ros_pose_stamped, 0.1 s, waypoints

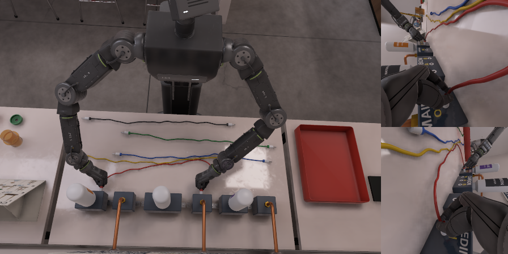R 469 -359 39, 61 1 -80, -2 100 0, 0, tips 13 31 104, 14 45 105, 5 37 57, -8 34 52, -17 33 46. L 467 119 39, 65 0 -76, 1 100 0, 0, tips 16 -31 104, 16 -44 105, 5 -37 57, -8 -35 51, -18 -34 46. Base. Camera 723 -5 1381, -40 4 -92, -3 100 6
right_pose: {position: {x: 0.4694, y: -0.3593, z: 0.0388}, orientation: {x: -0.008, y: 0.947, z: 0.004, w: 0.320}}
right_gripper: {position: 0.0000}
right_thumb: {thumb_x: 0.0134, thumb_y: 0.0305, thumb_z: 0.1035}
right_index: {index_x: 0.0140, index_y: 0.0451, index_z: 0.1047}
right_middle: {middle_x: 0.0052, middle_y: 0.0368, middle_z: 0.0573}
right_ring: {ring_x: -0.0082, ring_y: 0.0336, ring_z: 0.0515}
right_little: {little_x: -0.0173, little_y: 0.0329, little_z: 0.0461}
left_pose: {position: {x: 0.4671, y: 0.1192, z: 0.0390}, orientation: {x: 0.003, y: 0.938, z: -0.001, w: 0.347}}
left_gripper: {position: 0.0000}
left_thumb: {thumb_x: 0.0155, thumb_y: -0.0308, thumb_z: 0.1038}
left_index: {index_x: 0.0157, index_y: -0.0442, index_z: 0.1047}
left_middle: {middle_x: 0.0053, middle_y: -0.0367, middle_z: 0.0565}
left_ring: {ring_x: -0.0084, ring_y: -0.0349, ring_z: 0.0505}
left_little: {little_x: -0.0183, little_y: -0.0341, little_z: 0.0457}
base: {forward: 0.0000, left: 0.0000, turn_left: 0.000}

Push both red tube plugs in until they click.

right_pose: {position: {x: 0.4754, y: -0.3598, z: 0.0394}, orientation: {x: 0.000, y: 0.945, z: 0.000, w: 0.326}}
right_thumb: {thumb_x: 0.0142, thumb_y: 0.0426, thumb_z: 0.0996}
right_index: {index_x: 0.0158, index_y: 0.0330, index_z: 0.0997}
right_middle: {middle_x: 0.0052, middle_y: 0.0368, middle_z: 0.0543}
right_ring: {ring_x: -0.0082, ring_y: 0.0336, ring_z: 0.0496}
right_little: {little_x: -0.0172, little_y: 0.0329, little_z: 0.0446}
left_pose: {position: {x: 0.4635, y: 0.1191, z: 0.0380}, orientation: {x: 0.003, y: 0.938, z: 0.000, w: 0.346}}
left_thumb: {thumb_x: 0.0147, thumb_y: -0.0442, thumb_z: 0.0988}
left_index: {index_x: 0.0168, index_y: -0.0311, index_z: 0.0986}
left_middle: {middle_x: 0.0052, middle_y: -0.0367, middle_z: 0.0551}
left_ring: {ring_x: -0.0084, ring_y: -0.0351, ring_z: 0.0494}
left_little: {little_x: -0.0182, little_y: -0.0346, little_z: 0.0439}
base: {forward: -0.0002, left: 0.0000, turn_left: 0.001}
